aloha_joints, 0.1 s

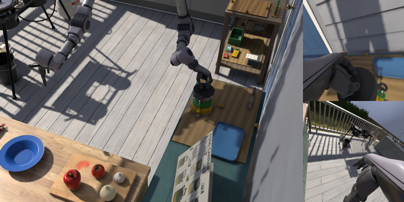R joints 53 6 33 -20 -109 142, 576 -420 260, 13 -3 -99, -84 -53 -9, 96, tips 15 -12 123, 26 105 124, 5 106 125, -16 106 122, -40 102 103. L joints -10 14 102 -30 -88 120, 373 474 188, 36 15 -92, 33 -94 -3, 17, tips 16 -31 123, 22 -63 125, 5 -63 125, -12 -43 56, -28 -41 50. Torso joints 708. Base. Camera 1830 454 1500, -69 -14 -71, -20 98 1
[-0.170, 0.239, 1.775, -0.530, -1.533, 2.088, 0.18, 0.016, -0.031, 0.123, 0.022, -0.063, 0.125, 0.005, -0.063, 0.125, -0.012, -0.043, 0.056, -0.028, -0.041, 0.050, 0.920, 0.105, 0.582, -0.347, -1.895, 2.474, 1.00, 0.015, -0.012, 0.123, 0.026, 0.105, 0.124, 0.005, 0.106, 0.125, -0.016, 0.106, 0.122, -0.040, 0.102, 0.103, 0.708, 0.000, 0.000, 0.000]

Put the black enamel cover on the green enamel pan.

[-0.171, 0.237, 1.769, -0.532, -1.527, 2.091, 0.03, 0.019, -0.055, 0.114, 0.021, -0.050, 0.121, 0.005, -0.051, 0.119, -0.012, -0.043, 0.056, -0.028, -0.040, 0.051, 0.920, 0.105, 0.582, -0.347, -1.895, 2.474, 1.00, 0.015, -0.012, 0.123, 0.026, 0.105, 0.124, 0.005, 0.106, 0.125, -0.016, 0.106, 0.122, -0.040, 0.102, 0.103, 0.708, 0.000, 0.000, 0.000]
